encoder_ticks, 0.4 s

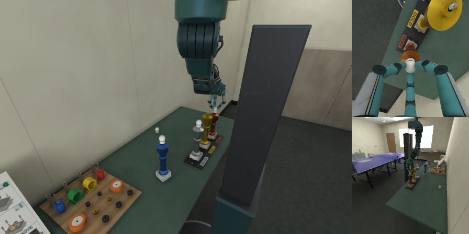R joints 73 46 56 -41 -111 -83, 167 -511 252, 0 0 -100, 100 -3 0, 21, tips 0 -19 152, 17 10 151, -16 9 152. Torso joints 839. Base. Camera -135 461 697, 47 -75 -47, -85 -53 1
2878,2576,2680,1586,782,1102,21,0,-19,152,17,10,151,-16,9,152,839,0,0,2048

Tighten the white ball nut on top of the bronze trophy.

2884,2456,2928,1649,993,635,24,0,-20,152,17,10,153,-18,11,152,839,0,0,2048
